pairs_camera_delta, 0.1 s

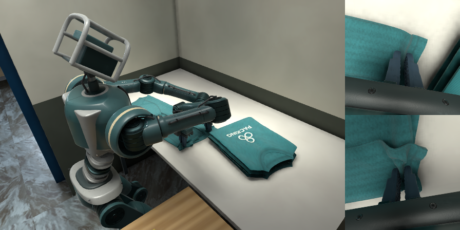R 55 147 1300, 8 84 54, 67 36 -65, 9. L 201 76 1389, 24 73 64, 66 36 -66, 9. Base. Camera 1640, -9 -84 -53

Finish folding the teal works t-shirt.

R: position x=-2 y=+1 z=+4 rotation rx=+0.0 ry=-0.1 rz=+0.2 grip=-1 | L: position x=-1 y=+1 z=+5 rotation rx=+0.1 ry=-0.3 rz=+0.2 grip=-2 | base forward=+0 left=+0 turn_left=+0.0
